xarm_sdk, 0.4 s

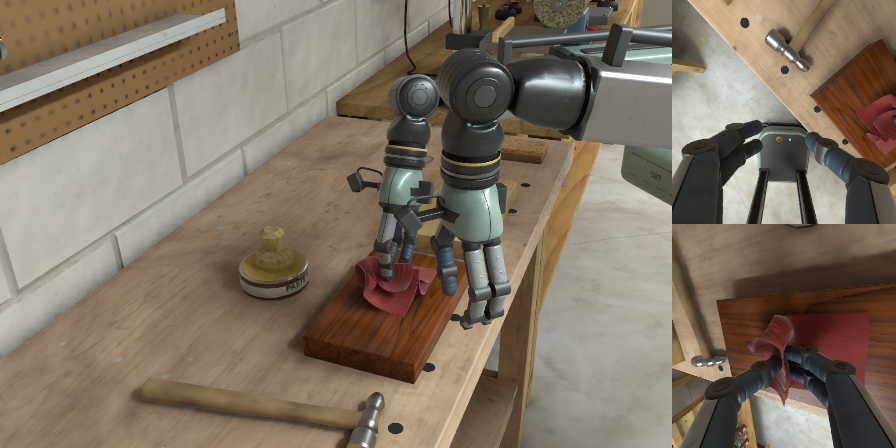R 628 -186 76, 28 28 -92, -65 -65 -39, 1, tips 0 -10 145, 12 8 147, -12 10 146. L 633 30 161, 1 0 -100, 0 -100 0, 46, tips 0 32 146, 12 -31 147, -12 -31 147. Camera 969 613 615, -28 -84 -47, -94 34 -5
right.set_servo_cartesian([628.4, -186.1, 76.0, -156.8, -0.1, -45.0])
right.set_gripper_position(9)
right.move_thumb(0.0, -9.7, 144.7)
right.move_index(11.5, 7.8, 146.8)
right.move_middle(-11.5, 9.6, 145.6)
left.set_servo_cartesian([632.8, 30.0, 161.3, 179.8, -0.7, -0.1])
left.set_gripper_position(311)
left.move_thumb(0.0, 32.1, 145.7)
left.move_index(11.5, -30.9, 146.8)
left.move_middle(-11.5, -31.3, 146.9)

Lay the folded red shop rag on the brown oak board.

right.set_servo_cartesian([632.0, -182.3, 68.3, -160.7, -0.2, -45.0])
right.set_gripper_position(0)
right.move_thumb(0.0, 3.6, 138.2)
right.move_index(11.5, -4.3, 141.6)
right.move_middle(-11.5, 0.7, 142.4)
left.set_gripper_position(314)
left.move_thumb(0.0, 32.0, 145.7)
left.move_index(11.5, -31.0, 146.7)
left.move_middle(-11.5, -30.7, 146.6)
